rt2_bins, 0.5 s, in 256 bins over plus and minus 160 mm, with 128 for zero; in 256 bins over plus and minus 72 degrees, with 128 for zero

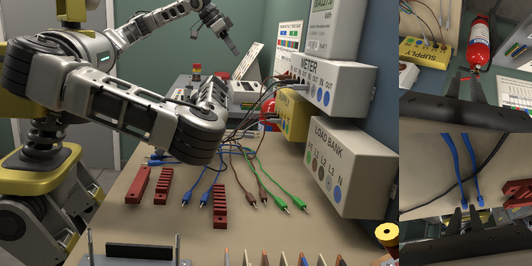R 247 -11 30, -64 -5 -77, 8 -100 0, 19. L 483 326 266, 64 -5 -77, 8 100 0, 21. Base. Camera 306 -764 334, 5 95 -32, 100 -4 4

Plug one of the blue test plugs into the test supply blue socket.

0 127 127 119 128 128 128 212 128 128 128 128 128 128 207 128 128 128
